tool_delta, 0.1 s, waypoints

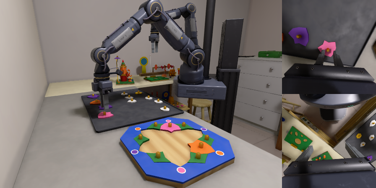R 108 23 1301, 0 100 0, -30 0 -95, 110. L -171 249 695, 0 100 0, 55 0 -84, 28. Base. Camera 304, -1 27 96, 100 2 0

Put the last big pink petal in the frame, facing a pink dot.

R500500500500500500500 L498495508500500499500 B500500500
